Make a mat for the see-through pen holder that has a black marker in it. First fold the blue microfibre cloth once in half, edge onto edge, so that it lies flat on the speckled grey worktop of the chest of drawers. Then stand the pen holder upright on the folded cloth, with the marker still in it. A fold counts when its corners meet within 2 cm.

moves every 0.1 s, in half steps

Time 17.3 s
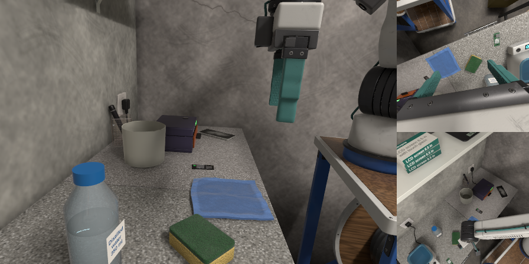C516 R531517337500600500479500402110

hold
R498504517500498500500
R492508542500496500479
R489516567500494500500
R486524587500492500477
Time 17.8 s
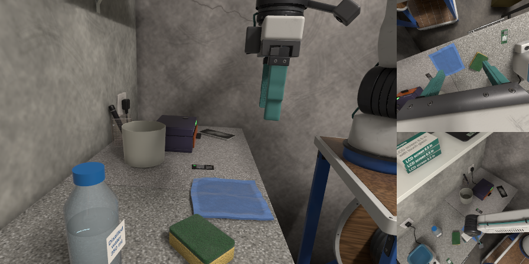C516 R529520348500600500483500401074

R483530596500490500500
R483538596500490500478
R484544593501490502500
R484550591501490502480
R485558585503490500500
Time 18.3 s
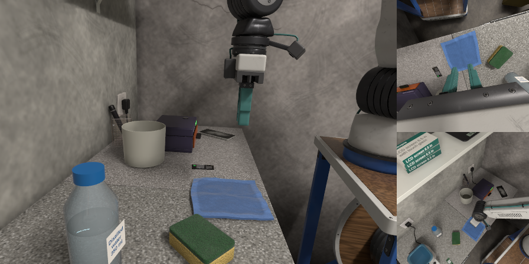C516 R524532374500600499493499400024

R486564579503490500500
R488572570500490500500
R489582561500490500500
R491578545501492502500
R495568526
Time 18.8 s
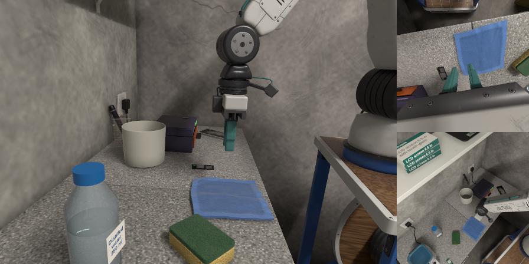C516 R521552390500600499501499400024

R500550513
R499534506
R498518501
hold
R502500499
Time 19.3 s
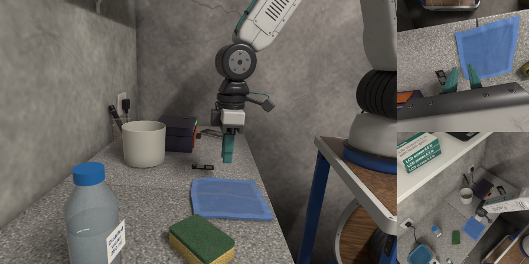C516 R521559391500600500501500400024

hold
R500500500
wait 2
R500510503
R499526506
R499544508
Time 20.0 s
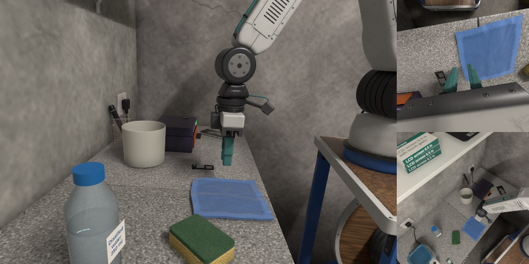C516 R521562392500600500501500400024

R499556508
R499554506
R501540502
R500526500
R500516500
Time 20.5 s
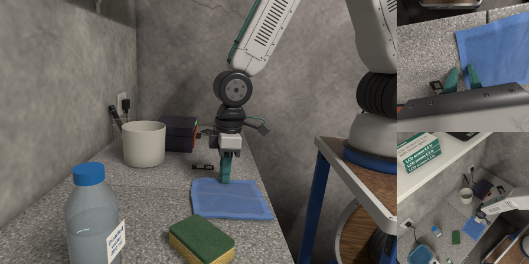C516 R521574393500600500501500400024

R500510500
hold
hold
R501506494502500499495
R501504489
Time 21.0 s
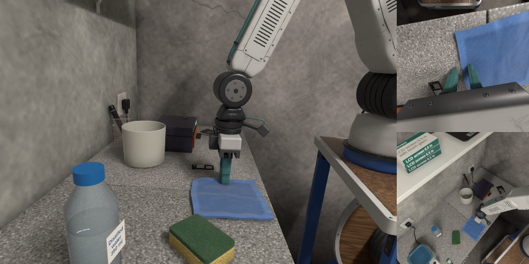C516 R521574392500600499501499400024

R500506490
hold
R500504500500500500495
hold
R500506500500500500496
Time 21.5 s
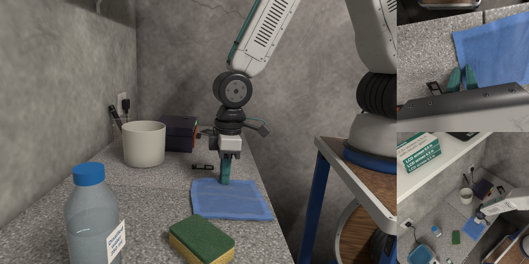C516 R521574391500600499501499400014

hold
R501506502502500499497
hold
R502506499500500500497
hold
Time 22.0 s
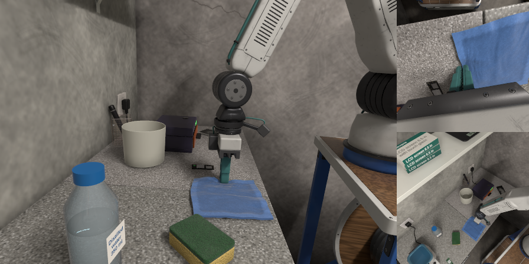C516 R520574391500600500501500400003

hold
hold
hold
R502488499506500501500
R502468496510500500500
R501456492512500499497
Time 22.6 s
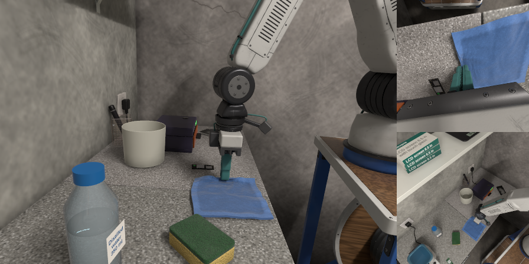C516 R521570391500600503501503400002

R500452487513500500500
R501458482511500501500
R500466477510500500504
R500474470510500500500
R500482467510500500500
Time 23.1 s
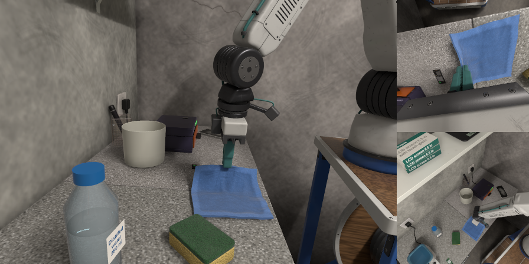C516 R521560385500599514501514401002

R500490464510500500500
R501496462510500500500
R501502462510500500500
R501506462509500498500
R501510462507500499500
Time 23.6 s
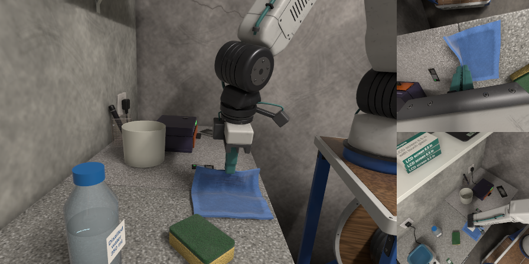C516 R521559375500597523501523403002

R500514464508500501500
R500516464510500500500
R499516463510500500500
R500518464510500500500
R500520467510500500500
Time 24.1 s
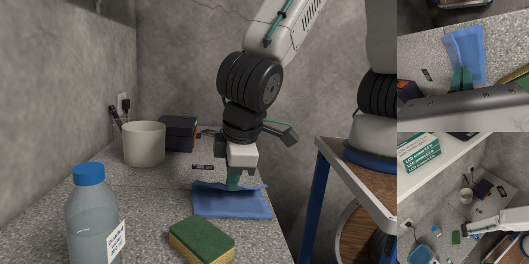C516 R521564364500595532501532405002

R501522469510500500500
R501522469508500501500
R501522469508500501500
R501520472508500501500
R500518477507500499500
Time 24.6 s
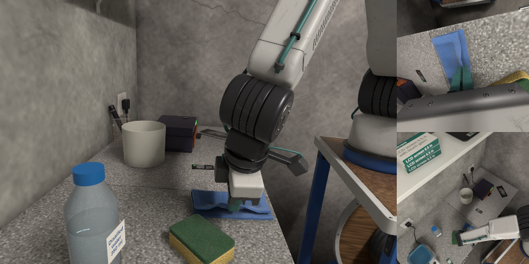C516 R521570356499592540501540408002

R499514483506500501500
R500508490
hold
hold
R501500502502500499512
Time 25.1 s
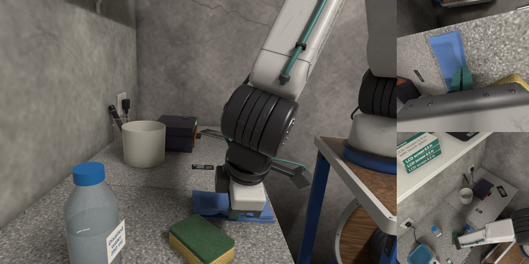C516 R521572353499591542501542409002

hold
R500500500500500500500
hold
hold
hold
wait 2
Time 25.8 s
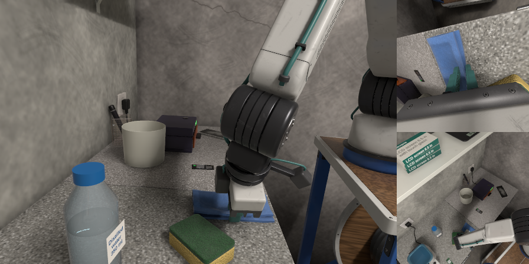C516 R521572353499591542501542409014

R499474498
R494446499498498501500
R482426509495496504500
R470420526492494506500
R459424545488492507500
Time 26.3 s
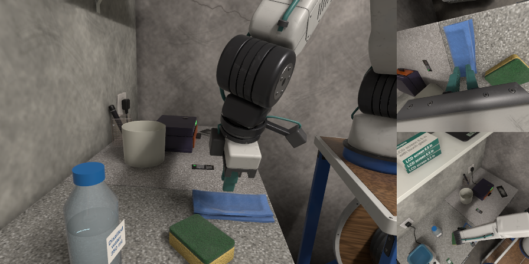C516 R516555357495592538503538407014

R451436558488490507503
R447448566491492507500
R444458568492492509514
R442464572489492509500
R441468574489492509510
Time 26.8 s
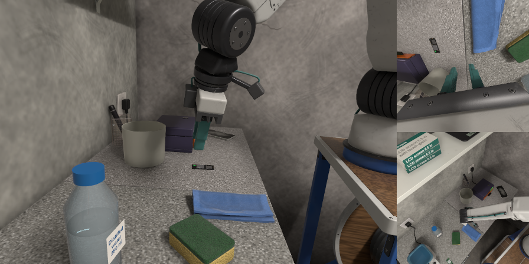C516 R501542376485595526508528404038

R440474577492490509500
R442478575492490509511
R440482577489492509500
R440484577489492509510
R440486577489492509500
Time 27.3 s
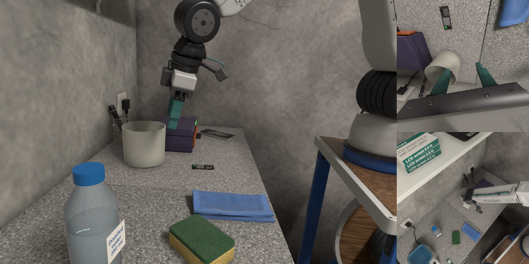C516 R484537397476596515515519403059

R440488577491492507511
R440492579491492507500
R440492579490492510511
R440492579490492510500
R439496578489490509504
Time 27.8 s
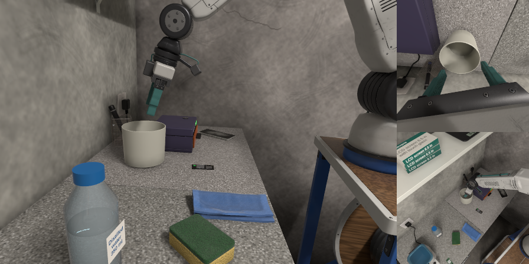C516 R467534419468595503521510403085

R439498578489490509500
R440498579491492507500
R442500578491492507500
R443502577489492509500
R442502578492492509500
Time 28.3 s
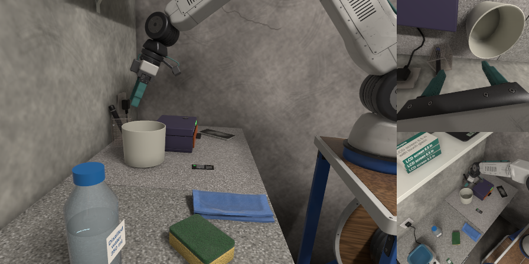C516 R451534441462592490529501404085

R442504575493494508500
R452506565
R462504552
R474502535
R484502522
